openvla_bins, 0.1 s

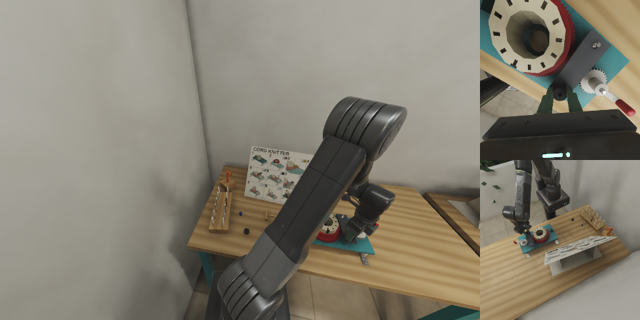R 453 310 667, 1 82 57, 88 -28 39, 25. Base. Camera 1562, 0 -82 -57

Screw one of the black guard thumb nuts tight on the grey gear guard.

127 128 128 128 163 153 0 128 128 128
